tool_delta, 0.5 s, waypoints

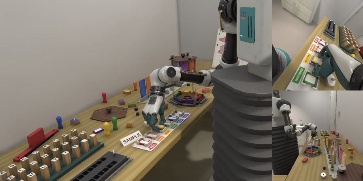R 44 529 1054, 11 99 -8, -57 0 -82, 11, tips 18 28 106, 18 64 108, 6 44 66, -10 42 59, -21 41 54. Base. Camera 546, -3 32 95, 99 10 0

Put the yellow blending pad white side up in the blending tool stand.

R498500512500500503498t500501499i501497499m500499501r501499501l501500500 B500500500
